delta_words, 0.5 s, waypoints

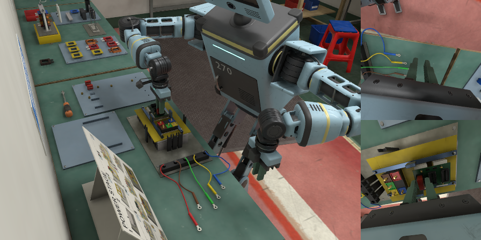R -59 807 1125, 0 100 1, -44 0 90, 22. L 281 768 721, 0 100 -1, 38 0 -93, 17. Base. Camera 911, 2 61 79, 100 -3 0

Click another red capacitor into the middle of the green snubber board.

R left 40 up 29 away 30 L right 0 B500500500
